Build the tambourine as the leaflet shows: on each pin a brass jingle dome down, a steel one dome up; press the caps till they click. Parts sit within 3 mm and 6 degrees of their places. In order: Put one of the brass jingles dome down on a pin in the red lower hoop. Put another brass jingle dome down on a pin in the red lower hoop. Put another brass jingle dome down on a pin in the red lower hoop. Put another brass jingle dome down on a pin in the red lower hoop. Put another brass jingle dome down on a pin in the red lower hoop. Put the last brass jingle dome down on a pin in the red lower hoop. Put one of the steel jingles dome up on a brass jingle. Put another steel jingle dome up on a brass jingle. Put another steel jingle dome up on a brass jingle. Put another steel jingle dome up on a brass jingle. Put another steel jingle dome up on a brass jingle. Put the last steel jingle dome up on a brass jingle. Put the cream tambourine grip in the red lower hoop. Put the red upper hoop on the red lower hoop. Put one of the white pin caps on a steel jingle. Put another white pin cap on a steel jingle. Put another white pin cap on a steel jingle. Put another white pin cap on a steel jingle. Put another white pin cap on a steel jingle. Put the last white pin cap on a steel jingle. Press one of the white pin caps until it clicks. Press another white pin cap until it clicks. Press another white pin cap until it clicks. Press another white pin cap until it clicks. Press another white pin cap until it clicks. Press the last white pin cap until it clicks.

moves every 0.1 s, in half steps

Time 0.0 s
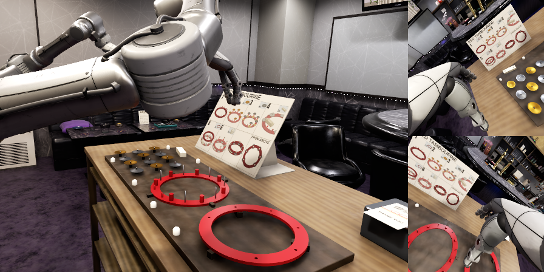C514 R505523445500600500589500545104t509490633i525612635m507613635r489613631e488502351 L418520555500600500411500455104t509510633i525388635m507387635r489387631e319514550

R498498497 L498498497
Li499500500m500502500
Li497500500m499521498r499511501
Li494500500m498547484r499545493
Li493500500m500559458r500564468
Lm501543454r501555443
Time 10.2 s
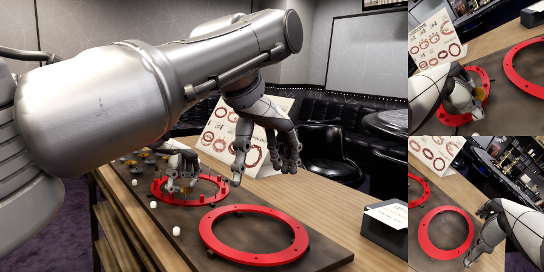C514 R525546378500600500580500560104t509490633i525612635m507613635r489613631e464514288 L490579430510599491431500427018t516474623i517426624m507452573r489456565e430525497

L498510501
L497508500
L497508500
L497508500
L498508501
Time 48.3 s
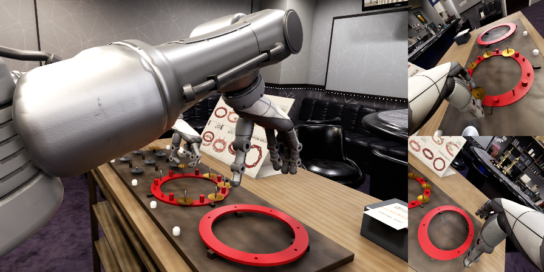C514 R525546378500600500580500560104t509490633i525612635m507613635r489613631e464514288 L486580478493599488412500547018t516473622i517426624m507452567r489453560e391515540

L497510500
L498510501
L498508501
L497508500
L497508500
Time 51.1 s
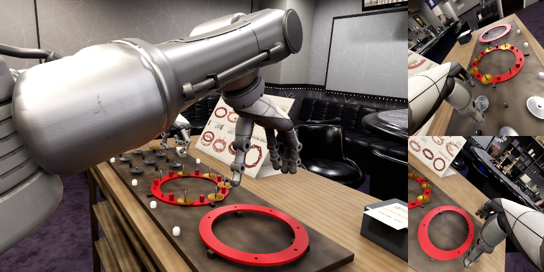C514 R525546378500600500580500560104t509490633i525612635m507613635r489613631e464513288 L475573498494599488414501552027t515479622i517419623m507453580r489457571e375511547

L444500600500508503500
L444500600500508503500
L445500601501508502500e448506513
L445500601501508502500e453502509
L445504599500508500500e461506508
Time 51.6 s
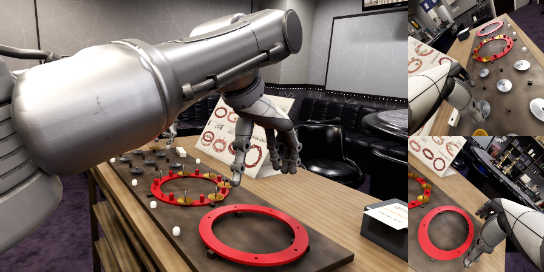C514 R525546378500600500580500560104t509490633i525612635m506613635r489613631e464514288 L461573524493599489418500557027t515479622i517419623m507453580r489457571e359512551

L448516589498506501500e470510507
L458530575500504503500e479520505
L473540549501504502500e495522504
L486546522
L495536506
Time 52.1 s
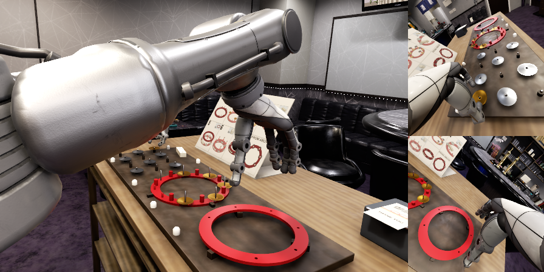C514 R525546378500600500580500560104t509490633i525612635m507613635r489613631e464514288 L452582540492599489421500561027t515479622i517419623m507453580r489457571e353516553

L497520500
L497508500
hold
hold
L499498498
hold
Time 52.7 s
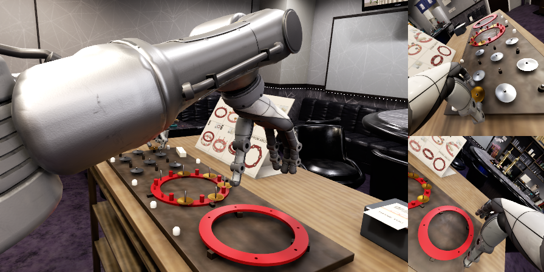C514 R525546378500600500580500560104t509490633i525612635m507613635r489613631e464513288 L452585541492599489421500561027t515479622i517419623m507453580r489457571e353518553

hold
L499498498
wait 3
Lt500497500i500503500
Lt501493500i501507500
Lt501490500i501510500
Lt500499500i500502500
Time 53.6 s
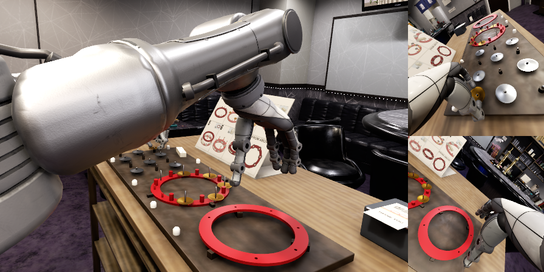C514 R525546378500600500580500560104t509490633i525612635m507613635r489613631e464513288 L452584540492599489421500561020t516474622i517424624m507453580r489457571e353518553

Lt500497499i500503499m500500498r500499498
Lt501494498i501505498m500500496r500500497
Lt501493499i501506499r500500497
Lm500500497r500500497
L499500498m500500497r500500497
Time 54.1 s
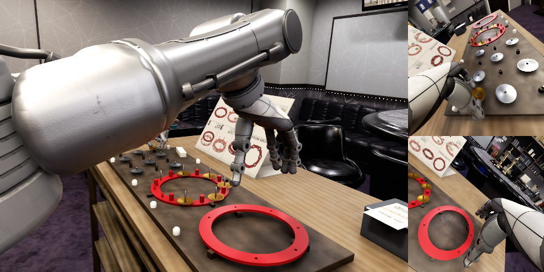C514 R525546378500600500580500560104t509490633i525612635m507613635r489613631e464513288 L452584540492599489421500561018t516473622i518426623m507453576r489457568e353518553

Li501506498m500500497r500500497
Lm500500497r500499497
L499498498m500500497r500499497
L497496500
L497490500m500500497r500499497
